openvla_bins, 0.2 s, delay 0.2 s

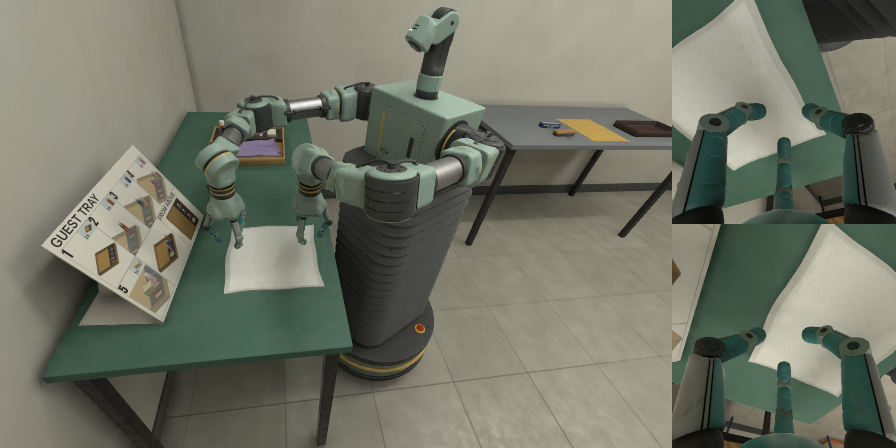R -294 38 895, -7 77 64, 98 -5 17, 48, tips 0 -32 147, 28 16 147, -28 16 147. L -81 28 931, -8 77 64, 98 -4 17, 47, tips 0 32 147, 27 -16 147, -27 -16 146. Base. Camera 715, 7 -77 -64

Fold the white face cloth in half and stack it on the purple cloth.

127 136 133 128 128 128 88 128 128 128 128 128 128 128 128 128 128 135 133 128 128 128 85 128 128 128 128 128 128 128 128 128 128 128 128
